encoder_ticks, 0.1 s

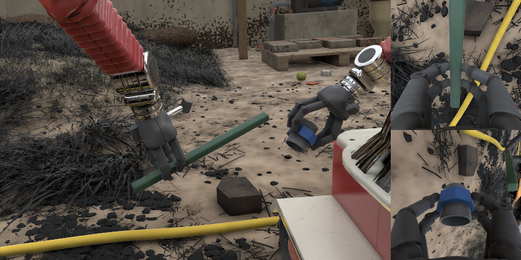R joints 73 10 -95 56 110 -23 -84, 541 104 142, 3 72 -70, -10 70 71, 57, tips 19 -37 146, 18 36 146, -18 35 146, -18 -36 146. L joints 2 52 -13 94 52 -33 35, 392 439 136, 32 -16 -94, -86 -46 -21, 15, tips 18 15 145, 18 -16 145, -18 -16 145, -18 15 145. Torso joints 21. Camera -361 364 448, 96 1 -29, -1 -100 -7
2884,2165,965,2683,3302,1788,1098,57,19,-37,146,18,36,146,-18,35,146,-18,-36,146,2076,2645,1895,3122,2634,1672,2447,15,18,15,145,18,-16,145,-18,-16,145,-18,15,145,21

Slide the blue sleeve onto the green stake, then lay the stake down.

2841,2186,1057,2708,3381,1750,1093,42,18,-25,144,18,19,143,-18,20,143,-18,-18,143,2075,2646,1895,3122,2638,1675,2445,0,18,-14,128,18,23,121,-18,22,122,-18,-24,121,21
